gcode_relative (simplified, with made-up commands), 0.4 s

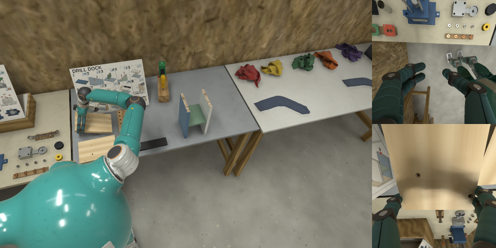R 555 -149 78, 13 33 -93, -95 30 -3, 126, tips 0 -71 147, 12 80 142, -12 80 142. L 357 341 303, 0 0 -100, -26 -97 0, 33, tips 0 25 145, 12 -25 146, -12 -25 146. Base. Camera -437 -184 1235, 47 -35 -81, -52 -85 7

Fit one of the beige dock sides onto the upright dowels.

T1 G91 G1 X-9.7 Y-30.9 Z44.9 A17.0 B-5.0 C-0.4 S118.7
T2 G91 G1 X0.0 Y0.0 Z0.0 A0.0 B0.0 C0.0 S35.1
